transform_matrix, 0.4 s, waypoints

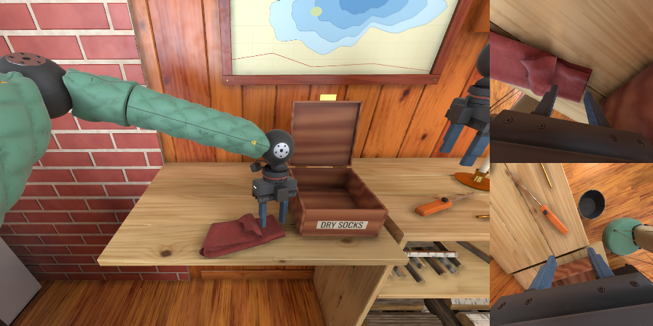R 570 -531 212, 0 0 -100, -98 19 0, 59. L 572 -102 15, -22 2 -98, 31 -95 -9, 50. Head -2 29. Camera 152 -9 435, 87 -3 -49, -4 -100 0
right matrix: -0.191 -0.982 -0.001 0.570 -0.982 0.191 0.001 -0.531 -0.001 0.002 -1.000 0.212; gripper: 0.059
left matrix: 0.925 0.310 -0.220 0.572 0.322 -0.946 0.022 -0.102 -0.202 -0.092 -0.975 0.015; gripper: 0.050
head: -0.040 0.501

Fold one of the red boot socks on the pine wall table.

right matrix: -0.191 -0.982 -0.001 0.570 -0.982 0.191 0.002 -0.531 -0.002 0.002 -1.000 0.212
left matrix: 0.924 0.312 -0.222 0.572 0.324 -0.946 0.021 -0.102 -0.203 -0.092 -0.975 -0.007; gripper: 0.042
